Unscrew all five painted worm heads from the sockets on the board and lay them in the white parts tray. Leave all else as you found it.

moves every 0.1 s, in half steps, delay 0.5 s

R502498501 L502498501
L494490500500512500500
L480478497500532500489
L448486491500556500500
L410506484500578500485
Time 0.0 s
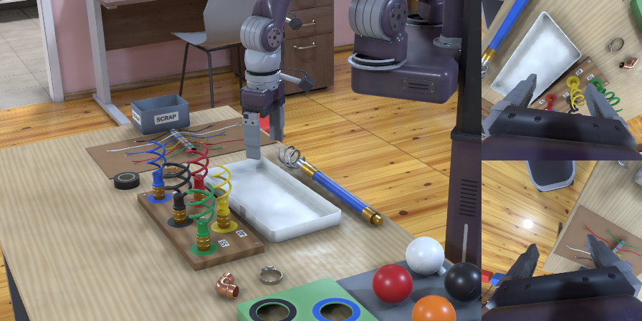C523 R515655758500600500451500413094e564547760 L506650618499600500452499412094e538538648

L400528482500592500500
L418546486502596501500
L450556491501598503500
L480560495499598502500
L498562499499598504500
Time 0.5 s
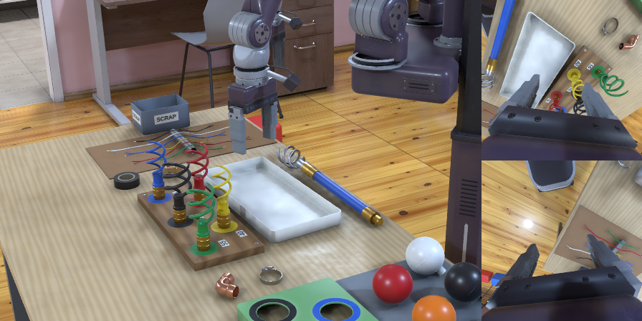C523 R516655758500600500451500413094e564547760 L501647617500600500434500425083e536539648

L503564503501598503500
L504554501501584503500
L504540501499564502500
L502520501499538502500
L504506501499516502500
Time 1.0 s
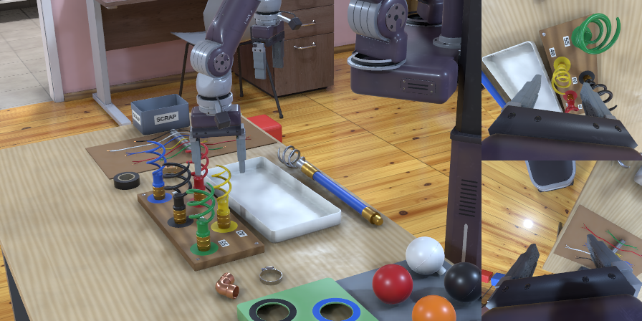C523 R515655758500600500451500413094e564547760 L483661614501600500401501510077e522553643

hold
hold
hold
hold
hold
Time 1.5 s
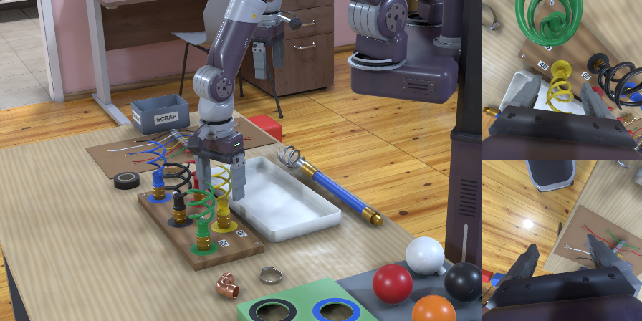C523 R515655758500600500451500413094e564547760 L483672614501600500423500563077e519561641

L504496501
hold
L504496501
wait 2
L503498499500500500460
L501500496500500500460
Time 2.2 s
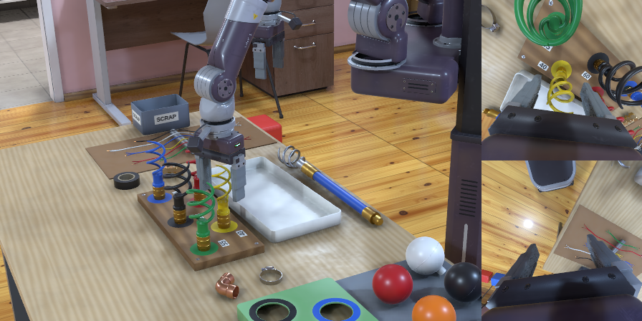C523 R515655758500600500451500413094e564547760 L483672614500600500423500564077e519561641

L503500497500498500461
L503498499500486500500
L502498501500446500500
L502498501498402499500
L503498499498380499500
L503498499498376499500
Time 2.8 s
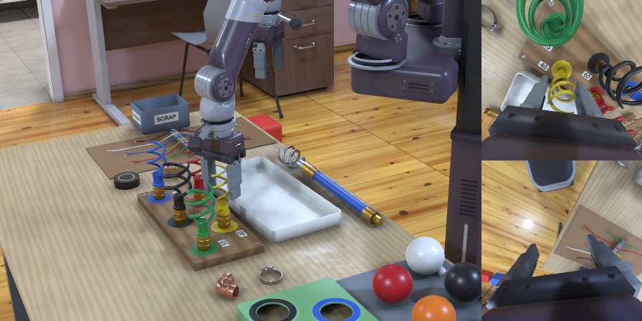C523 R515655758500600500451500413094e564547760 L484672614500600500423500564054e519561640

L503498499498378499500
L503498499498376499500
L504498499499380497500
L504498499499378497500
L504498499499376497500
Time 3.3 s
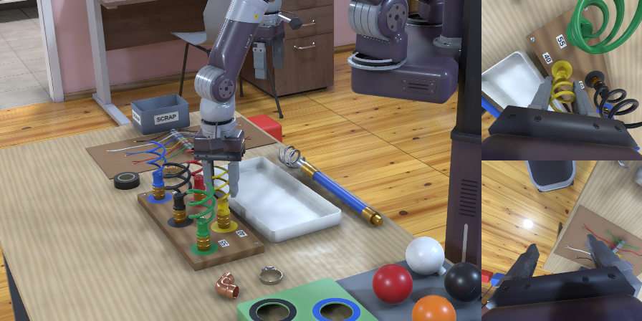C523 R515655758500600500451500413094e564547760 L484672613500600501400500510039e519561640

L504498501501378498500
L504498501500378500500
L504498501500378500500
L504498501500378500500
L504498501500376500500
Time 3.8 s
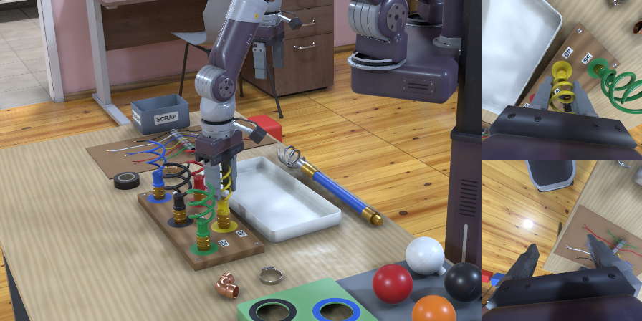C523 R515655758500600500451500413094e564547760 L483672613499600500447500415039e519561640

L504498501501378498500
L504498501501378498500
L504498501498376499500
L504496501498378499500
L504496501500378500500
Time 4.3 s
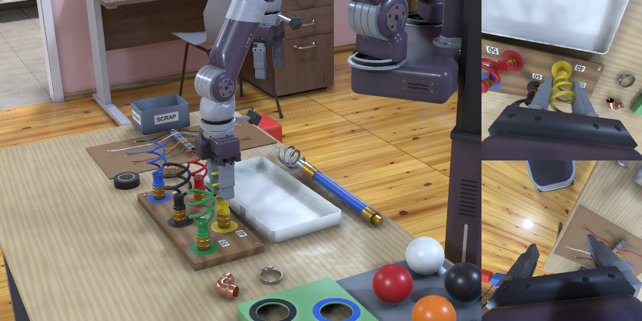C523 R515655758500600500451500413094e564547760 L483672613499600500553500416039e519561640

L504494501500376500500
L504494501500378500500
L504492501500378500500
L502492501500378500500
L502492501500386500500
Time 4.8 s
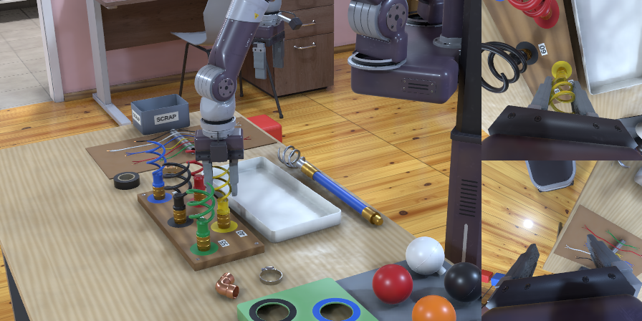C523 R515655758500600500451500413094e564547760 L484671613500600500599500510039e519561640

L502492501500426500500
hold
hold
L502492501500500500500
hold
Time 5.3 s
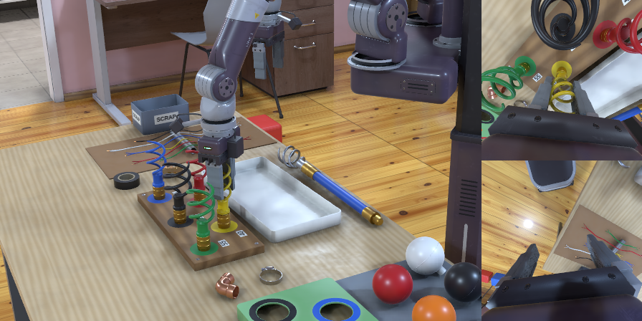C523 R515655758500600500451500413094e564547760 L484671613499600500535500594039e520560641

L502492501500500500512
L502494501
L502498501500508500500
L506504502501550498500
L504502501500594500500
L502498501500616500500
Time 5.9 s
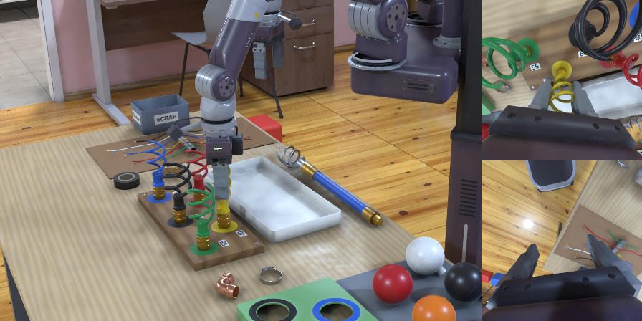C523 R515655758500600500451500413094e564547760 L484671613499600500503500600039e519561641

L502498501500622500500
L504498501502622501500
L504498501502624501500
L502498501502624501500
L502498501500622500500
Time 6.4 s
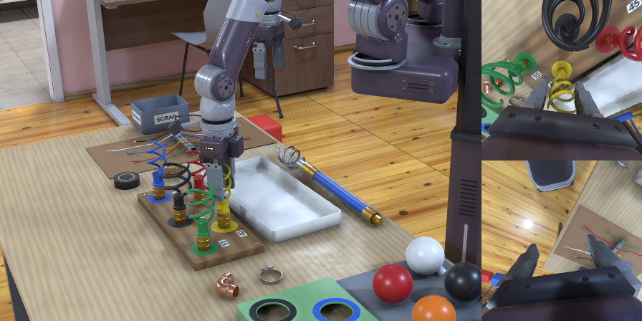C523 R515655758500600500451500413094e564547760 L484671613500600500546500589051e519561641

L502496501500622500500
L502496501500622500500
L502498501502622501500
L504498501502622501500
L504498501500622500500
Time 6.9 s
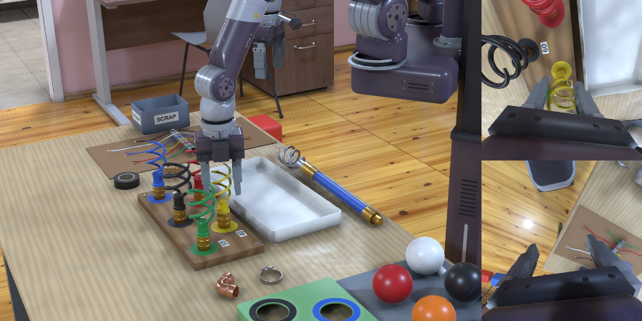C523 R515655758500600500451500413094e564547760 L484672613500600500600500497051e519561640

L502498501500622500500
L502498501500624500500
L502496501502622501500
L504496501502622501500
L504498501500620500500
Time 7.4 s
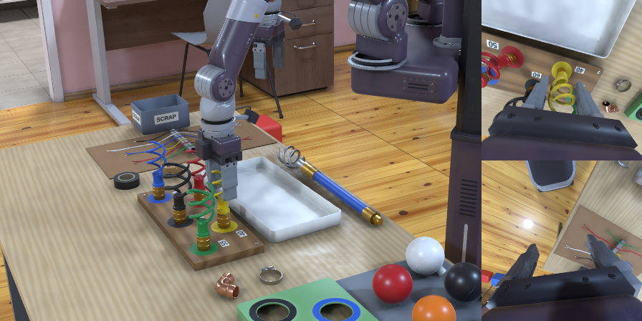C523 R515655758500600500451500413094e564547760 L484671613500600500541500409051e519561640

L502498501499624502500
L502498501501624503500
L503498499502622501500
L504498501500624500500
L502496501499622502500
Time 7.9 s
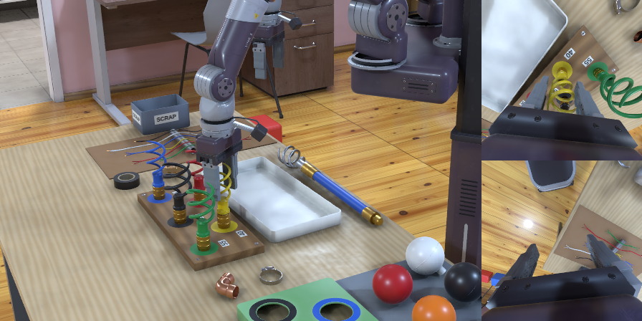C523 R515655758500600500451500413094e564547760 L484671613500600500436500423051e519561640

L502496501499614502480
L504498501500568500500
L504498501500514500500
L504498501500450500500
L504498501500404500500
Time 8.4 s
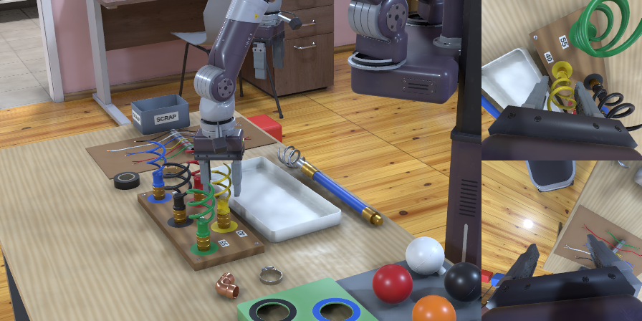C523 R515655758500600500451500413094e564547760 L484672613500600500401500513051e519561641

L504498501500380500500
L504498501500378500500
L504498501500376500500
L504498501498378499500
L504498501499378497500
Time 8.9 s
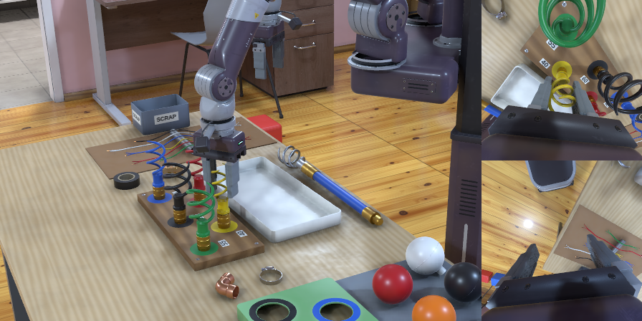C523 R515655758500600500451500413094e564547760 L483671613500600500408500540039e519561641

L504498501500380500500
L502498501500376500500
L502498501500378500500
L502498501500380500500
L502498501500378500500
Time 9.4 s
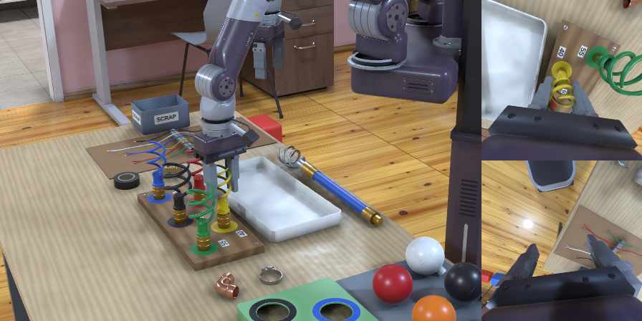C523 R515655758500600500451500413094e564547760 L484671613500600500423499436039e520561641

L502498501500376500500
L502498501500378500500
L502498501498378499500
L502498501498376499500
L502498501498376499500
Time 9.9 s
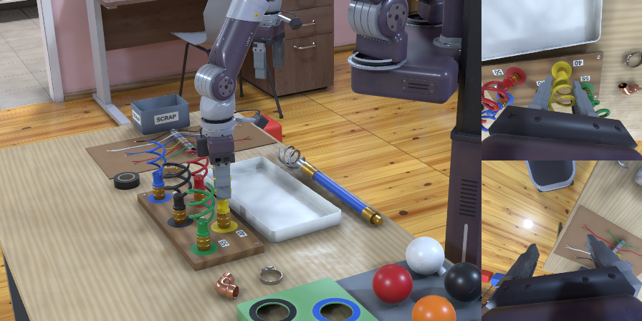C523 R515655758500600500451500413094e564547760 L484671613500600500524500403039e520561641

L502496501498376499500
L504496499498378499500
L504494499498378499500
L504494501500378500500
Re500502500 L504492501500376500500e495494496
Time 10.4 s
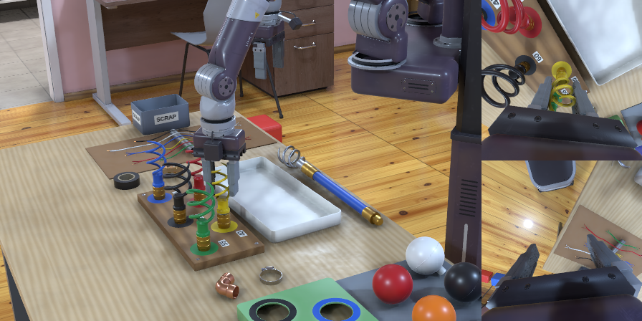C523 R515655758500600500451500413094e564547760 L484671613500600500598500479039e520561641

L504492501500378500500
L504492501500388500500
L504492501500426500500
hold
hold
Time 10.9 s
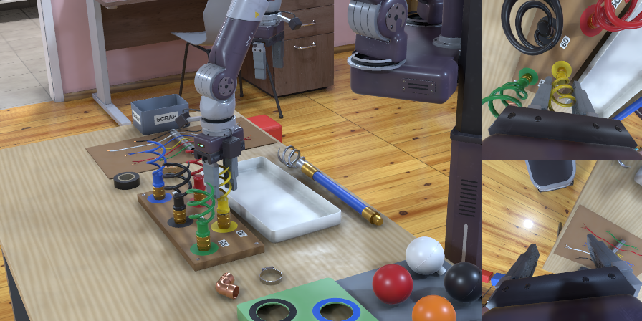C523 R515655758501600500451500413094e564547760 L483671613499600500562500578039e520561641

L504492501500500500500
hold
hold
L504494501500500500512
L504498501500508500500
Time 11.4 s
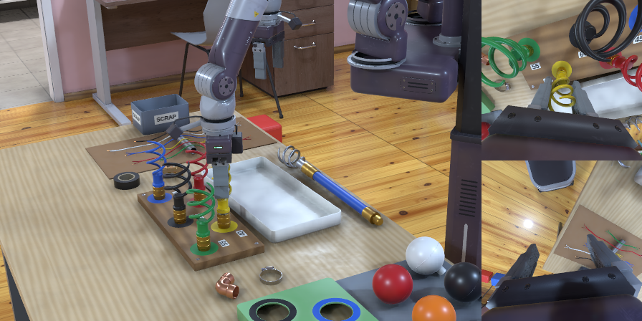C523 R515655758500600500451500413094e564547760 L483671613500600500501500600039e519560641

L504498501500550500500
L502500501500594500500
L502500501500618500500
L502500501503622499500
L504498501503624499500
R504498501 L504498501502624501500
L504498501501624503500
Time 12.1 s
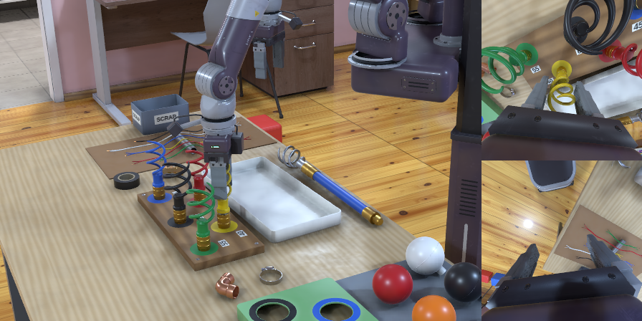C523 R515655758500600500451500413094e564547760 L484671613500600500525501597051e519560641

L502498501499622502500
L502498501500622500500
L502496501500624500500
L502496501502624501500
L504498501500622500500
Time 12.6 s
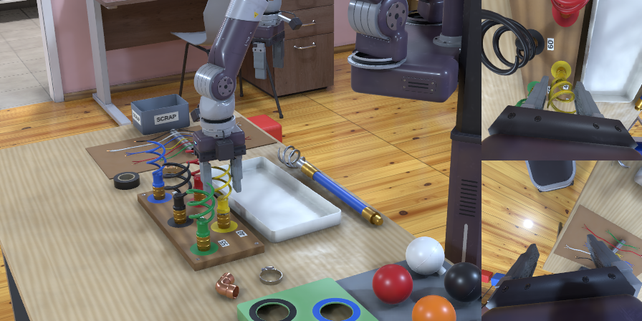C523 R515655758500600500451500413094e564547760 L484671613500600500598500520051e519560640

L502498501500622500500
L502498501500622500500
L502496501500624500500
L502496501500622500500
L502498501502624501500
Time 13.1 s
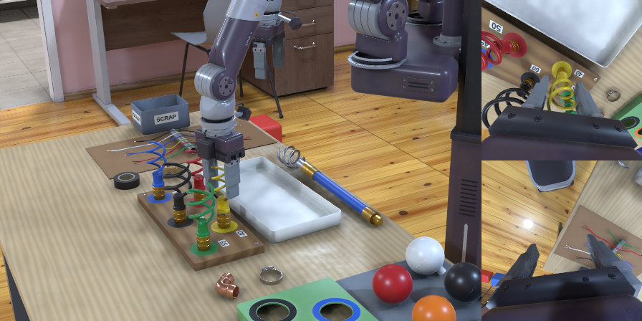C523 R515655758500600500451500413094e564547760 L484671613500600500561500421051e519560640

L503498499502622501500
L504498499500624500500
L504496501499624502500
L502498501499622502500
L502498501500620500500
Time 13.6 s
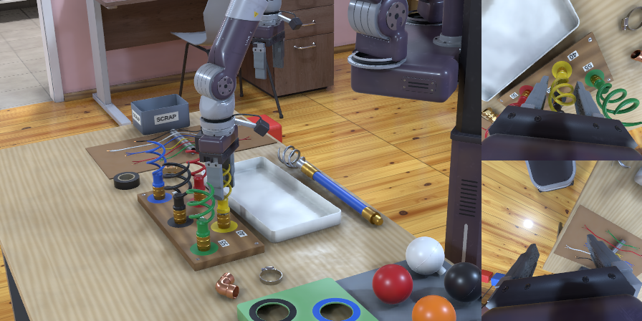C523 R515655758500600500451500413094e564547760 L483671613500600500455500411051e519560641

L502498501500622500500
L502496501502614501480
L502496501502572501500
L502498501500516500500
L502498501499450502500
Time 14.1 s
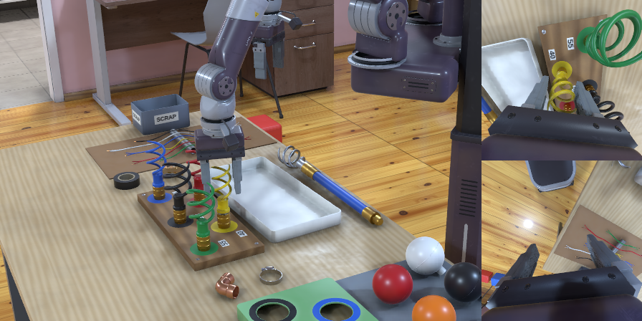C523 R515655758500600500451500413094e564547760 L484671613500600500400500490051e519560641

L502498501500402500500
L502498501500380500500
L504498501498378499500
L504498501498378499500
L504498501500378500500
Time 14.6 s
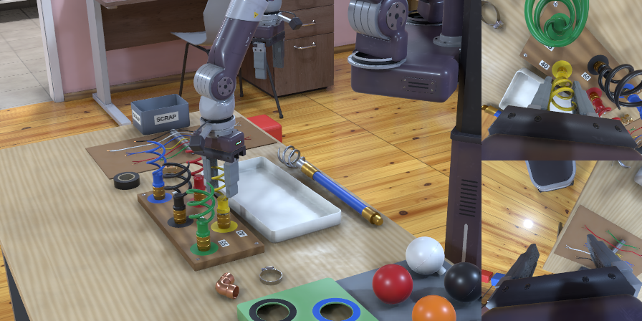C523 R515655758500600500451500413094e564547760 L484671613500600500418500557039e519560641

L504498501500376500500
L504498501500376500500
L504498501500378500500
L504498501500376500500
L504498501498378499500
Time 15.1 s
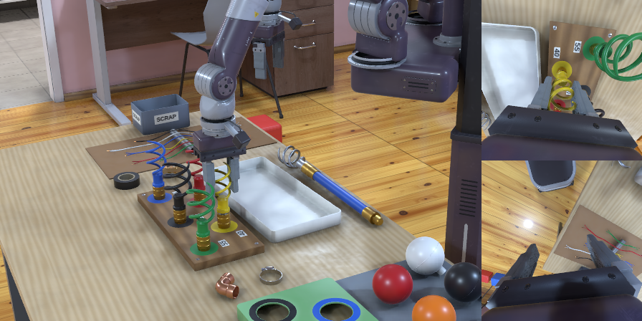C523 R515655758500600500451500413094e564547760 L484671613500600500411500455039e519560641

L504498501498380499500
L504498501500380500500
L504496501500378500500
L504496501498378499500
L504496501498376499500
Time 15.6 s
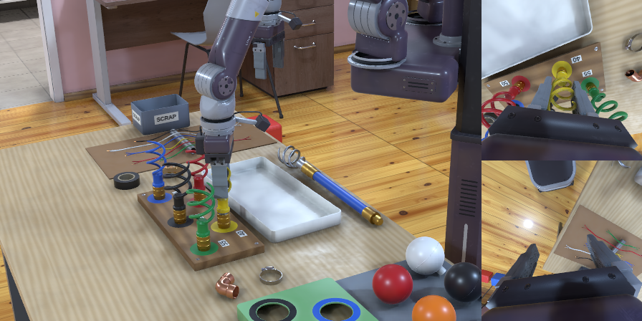C523 R515655758500600500451500413094e564547760 L483671613500600500503500400039e519560641

L504496501498378499500
L504496501500378500500
L504494501500378500500
L504494501500376500500
L504492501500378500500
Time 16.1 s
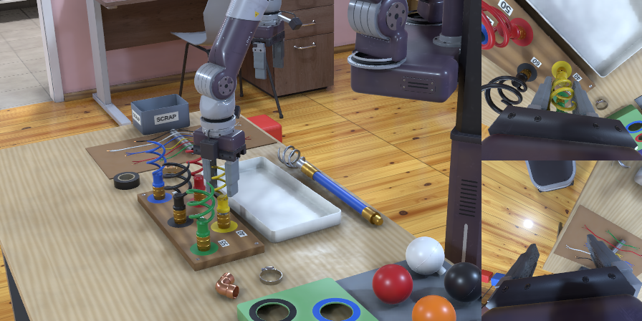C523 R515655758500600500451500413094e564547760 L484671613500600500591500458039e520560641

L504492501498376499500
L504490501498380499500
L502490501500386500500
L502490501500426500500
L502490501500472500500
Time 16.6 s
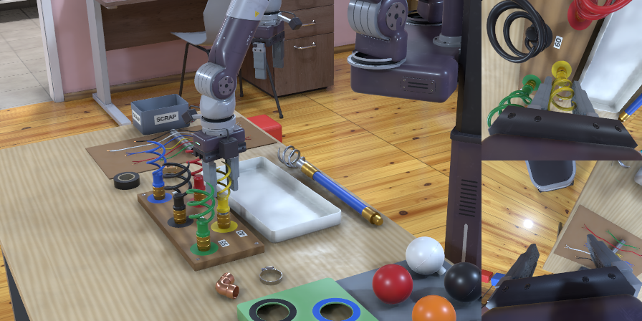C523 R515655758500600500451500413094e564547760 L484670613500600500585500553039e520560641

hold
hold
L502494501499500502512
L502496501499508502500
L506502502500550500500
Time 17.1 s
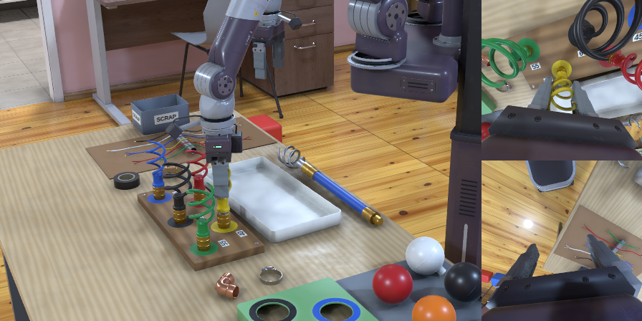C523 R515655758500600500451500413094e564547760 L484670613500600500502500600039e520560641

L504502501500596500500
L502500501500618500500
L502498501502624501500
L504498501502624501500
L504498501500624500500
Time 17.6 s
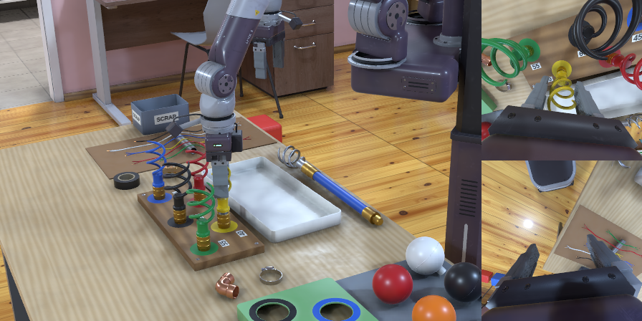C523 R516655758500600500451500413094e564547760 L484670613500600500507500600051e520560641

L504498501500624500500
L502498501500622500500
L502498501502622501500
L502496501502622501500
L502496501500622500500
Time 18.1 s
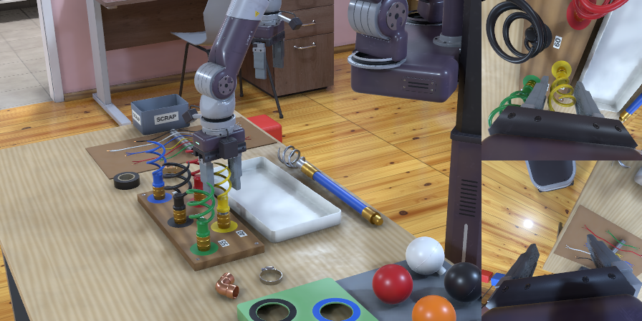C523 R515655758500600500451500413094e564547760 L484670613500600500591500542051e520560641

L504498501500624500500
L504498501500622500500
L502498501500622500500
L502498501500622500500
L502498501502624501500
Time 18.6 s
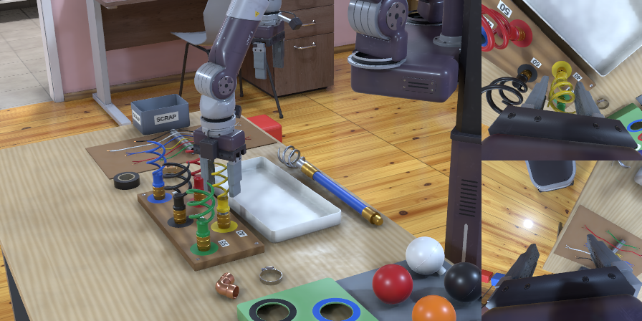C523 R515655758500600500451500413094e564547760 L483670613500600500577500436051e520560641

L502496501502622501500
L502496501500622500500
L504498501500622500500
L504498501500622500500
L503498499501624503500
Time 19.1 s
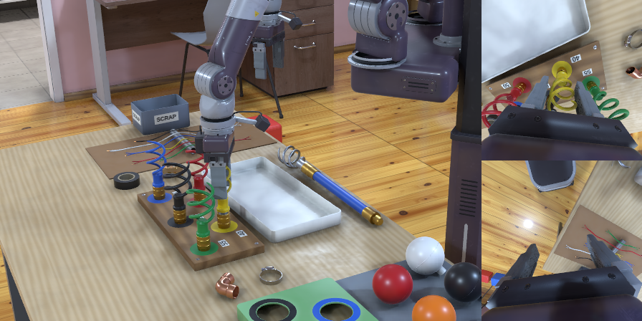C523 R515655758500600500451500413094e564547760 L484670613500600500476500403051e520560641

L502496501501624503500
L504498501500622500500
L504498501500614500480
L502498501500570500500
L502496501500514500500
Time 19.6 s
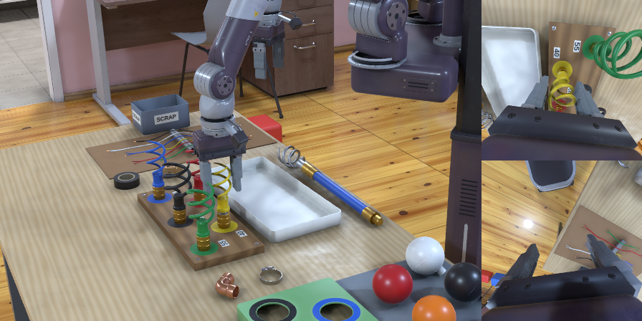C523 R515655758500600500451500413094e564547760 L484670613500600500402500479051e519560641

L502496501499450502500
L502496501499404502500
L502498501500382500500
L502498501500376500500
L504498501498376499492
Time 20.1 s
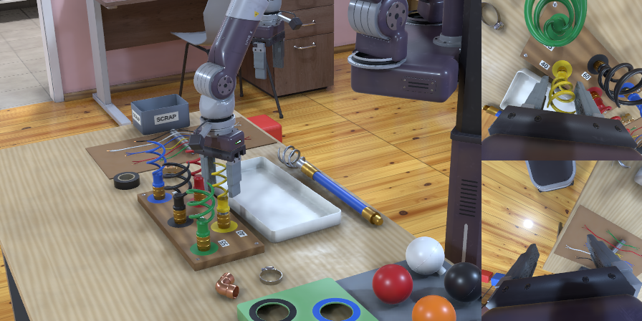C523 R515655758500600500451500413094e564547760 L484670613500600500421500561051e520560641

L504498501498376499500
L504498501501380498500
L504498501500378500500
L504498501500378500500
L504498501500378500500
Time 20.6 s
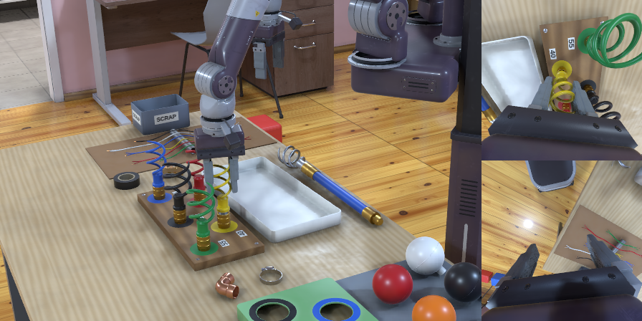C523 R515655758500600500451500413094e564547760 L483670613499600500403499475038e520560641

L504498501500378500500
L504498501500378500500
L504498501500380500500
L504498501501378498500
L504498501501376498500
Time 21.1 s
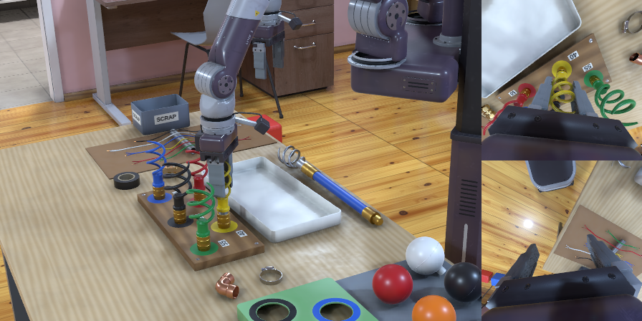C523 R515655758500600500451500413094e564547760 L483670613499600500480500402038e520560641

L504498501498376499500
L504498501498378499500
L504496501498378499500
L504496501498378499500
L504494501499376497500
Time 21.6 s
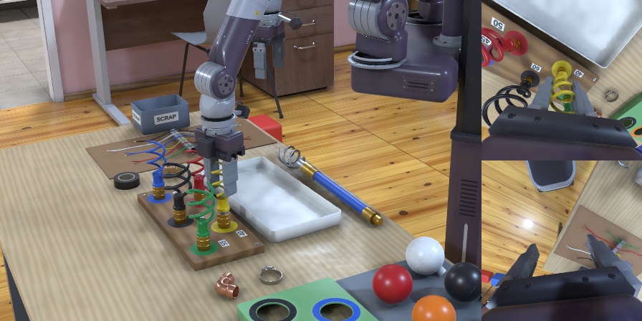C523 R515655758500600500451500413094e564547760 L483670613500600500579500439038e520560641

L504494501501378498500
L504492501500378500500
L504492501500378500500
L504490501501386498500
L502490501501426498500
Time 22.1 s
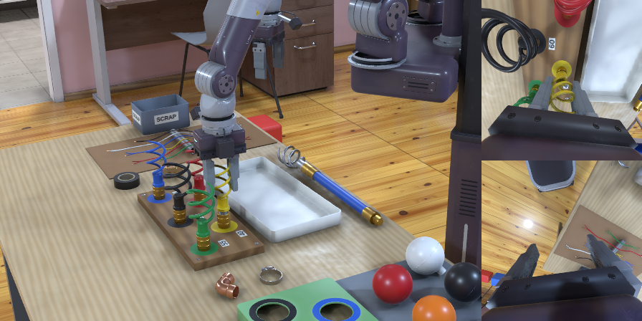C523 R515655758500600500451500413094e564547760 L484670613499600500590501544038e520560641

hold
L502492501500496500500
hold
hold
L502494501500500500513
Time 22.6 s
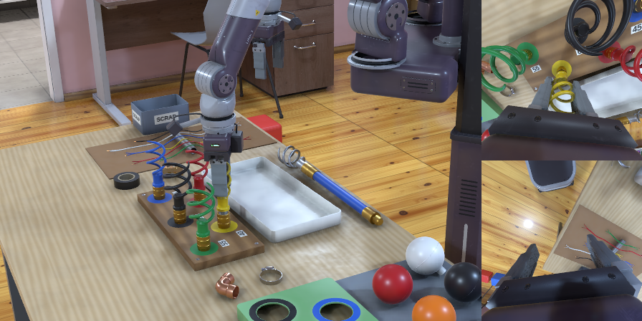C523 R515655758500600500451500413094e564547760 L484670613500600500506500600038e520560641

L502498501500508500500
L504498501500550500500
L506502502500594500500
L504500501502618501500
L502498501502624501500
L502498501500622500500
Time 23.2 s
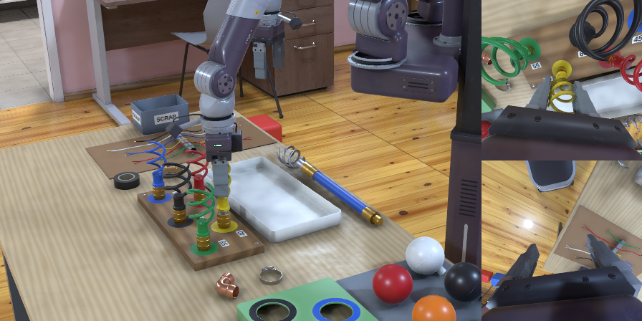C523 R515655758500600500451500413094e564547760 L483669613500600500502500600051e520560641

L504498501500624500500
L504498501502624501500
L502496501502624501500
L502498501500624500500
L502498501500622500500
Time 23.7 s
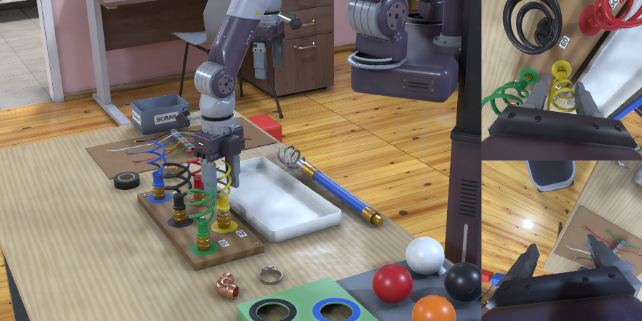C523 R515655758500600500451500413094e564547760 L483670613500600500579500561051e520560641

L504498501500622500500
L504496501502622501500
L504496501502622501500
L502498501500624500500
L502498501500622500500
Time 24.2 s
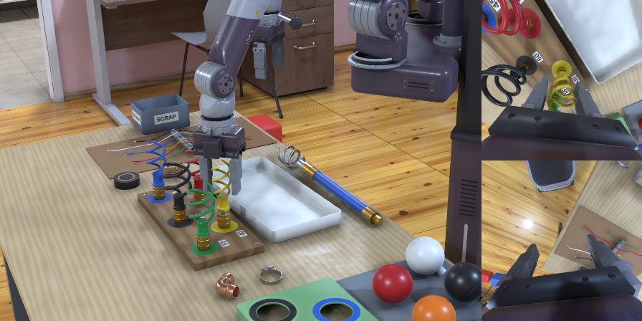C523 R515655758500600500451500413094e564547760 L484670613500600500589500455051e520560641

L502498501500624500500
L502498501500622500500
L504498501500622500500
L504496501502624501500
L502496501502624501500
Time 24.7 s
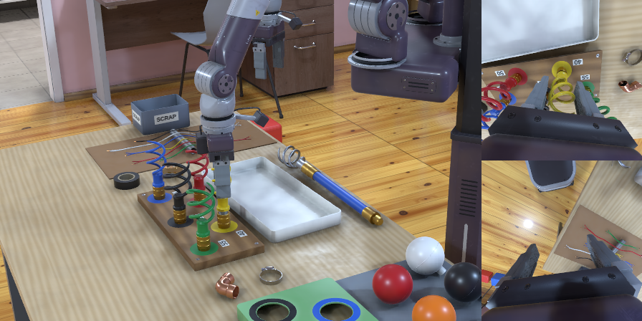C523 R515655758500600500451500413094e564547760 L484670613500600500510500400051e520560641

L502498501501624503500
L502498501499622502500
L502498501500622500500
L502496501500614500480
L504498501500570500500
